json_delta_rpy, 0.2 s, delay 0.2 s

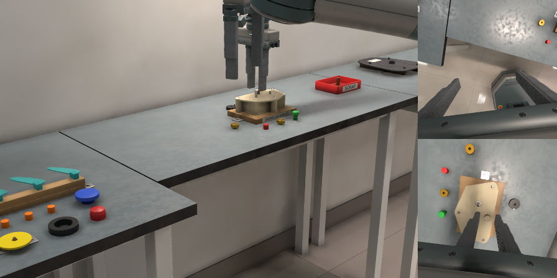R 689 -145 84, 0 0 -100, 92 -39 0, 34. L 559 259 229, 0 0 -100, 0 -100 0, 128. Camera 91 1384 491, 42 -85 -33, -90 -44 -1

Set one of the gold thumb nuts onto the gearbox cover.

{"right": {"position": {"x": -0.7, "y": 42.9, "z": -8.4}, "rotation": {"roll": 0.0, "pitch": 0.0, "yaw": 15.0}}, "left": {"position": {"x": 0.0, "y": 0.4, "z": -0.1}}}
